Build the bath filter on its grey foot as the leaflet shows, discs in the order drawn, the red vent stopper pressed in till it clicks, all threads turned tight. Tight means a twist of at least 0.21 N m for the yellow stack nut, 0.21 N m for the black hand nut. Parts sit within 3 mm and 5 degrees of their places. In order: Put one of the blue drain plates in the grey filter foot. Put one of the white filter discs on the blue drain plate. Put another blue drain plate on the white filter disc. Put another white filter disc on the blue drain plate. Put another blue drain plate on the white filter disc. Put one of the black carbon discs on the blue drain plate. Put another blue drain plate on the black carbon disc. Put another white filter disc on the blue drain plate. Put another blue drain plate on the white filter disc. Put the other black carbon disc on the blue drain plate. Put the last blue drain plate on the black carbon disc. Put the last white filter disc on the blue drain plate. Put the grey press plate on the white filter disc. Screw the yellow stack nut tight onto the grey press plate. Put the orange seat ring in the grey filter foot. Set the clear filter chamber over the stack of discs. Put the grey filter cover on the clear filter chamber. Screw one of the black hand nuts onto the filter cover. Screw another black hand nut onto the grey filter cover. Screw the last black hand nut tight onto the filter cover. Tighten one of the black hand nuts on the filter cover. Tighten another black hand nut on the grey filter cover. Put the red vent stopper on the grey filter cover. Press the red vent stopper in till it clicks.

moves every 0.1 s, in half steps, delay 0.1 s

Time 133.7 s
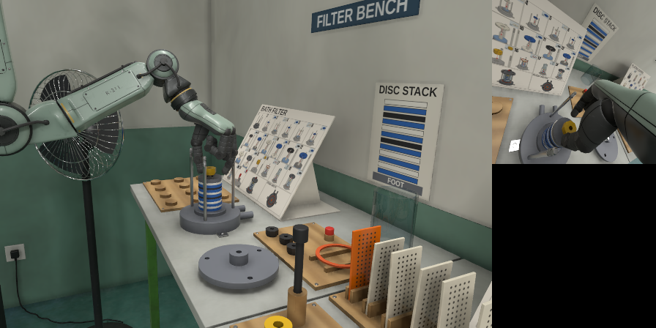C513 R484550470499600500599501484034t518515649i520583650m508553579r486551570e384522433

R543502519t503503499i499511500m500500507r500499506
R550502505t502507499m500499506r500499505
R543500480t499509499m500499505r500498505
R526498459t497508499i500501500
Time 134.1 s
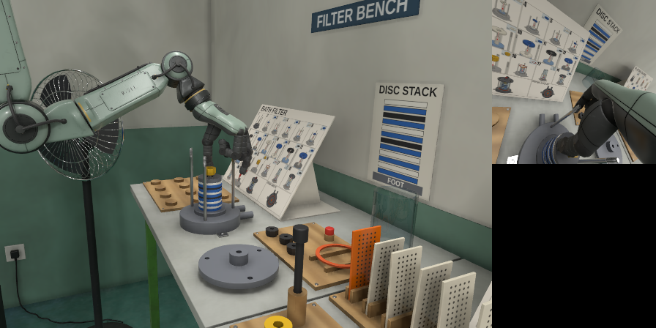C513 R493550473499600500599501484041t523513648i519595650m508553587r486549577e391521436

R497500451t495504500
R471500458
R457500481t497497501
R456502508t498494501
